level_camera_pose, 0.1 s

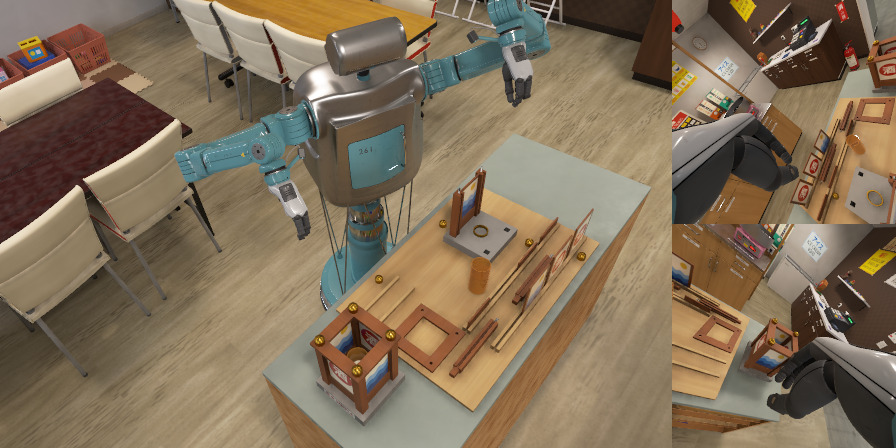R -181 944 885, 0 100 0, 42 0 -91, 19, tips 15 30 125, 21 64 126, 4 64 125. L 382 770 1120, 3 100 -2, -31 3 95, 0, tips 15 -36 124, 16 -58 125, 6 -43 74. Base. Camera 2101, -7 73 68, 100 10 0
R455736471500600500542500409019t500500500i500500500m500500500 L595692530503600498469503595000t500500500i500500500m500500500 B500500500

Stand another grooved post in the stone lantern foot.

R455736471500600500542500409020 L594693516503600497471503596000t500502501i500498501m500500501
